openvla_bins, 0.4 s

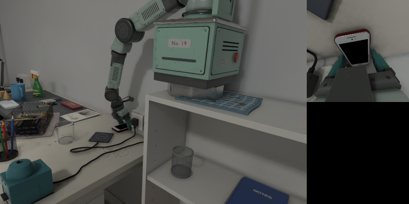R -158 133 1129, 25 81 53, -71 -22 67, 80. Camera 462, 5 -96 -27

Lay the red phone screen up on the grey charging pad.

128 128 128 128 130 128 168
